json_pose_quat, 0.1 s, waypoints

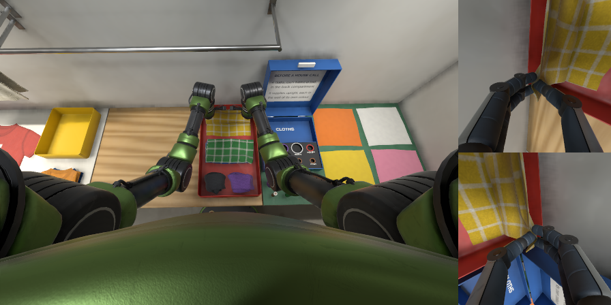R 650 -88 139, 60 0 -80, 80 0 60, 0, tips 0 -7 146, 12 4 148, -12 4 148. L 650 99 139, 60 0 -80, -80 0 -60, 0, tips 0 6 146, 12 -5 147, -12 -5 148. Base. Head 0 69. Camera 91 0 944, 36 0 -93, 0 -100 0
{"right": {"position": [0.650, -0.088, 0.139], "rotation": [0.223, 0.669, 0.673, 0.223], "gripper": 0.000, "thumb": [0.000, -0.007, 0.146], "index": [0.012, 0.004, 0.148], "middle": [-0.012, 0.004, 0.148]}, "left": {"position": [0.650, 0.099, 0.139], "rotation": [0.225, -0.672, 0.670, -0.224], "gripper": 0.000, "thumb": [0.000, 0.006, 0.146], "index": [0.012, -0.005, 0.147], "middle": [-0.012, -0.005, 0.148]}, "base": [0.000, 0.000, 0.000], "head": [0.001, 1.199]}

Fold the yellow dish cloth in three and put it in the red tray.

{"right": {"position": [0.684, -0.088, 0.145], "rotation": [0.268, 0.653, 0.656, 0.268], "gripper": 0.001, "thumb": [0.000, 0.013, 0.137], "index": [0.012, -0.012, 0.140], "middle": [-0.012, -0.011, 0.140]}, "left": {"position": [0.684, 0.099, 0.145], "rotation": [0.269, -0.655, 0.653, -0.269], "thumb": [0.000, -0.013, 0.136], "index": [0.012, 0.011, 0.139], "middle": [-0.012, 0.011, 0.140]}, "head": [0.002, 1.197]}
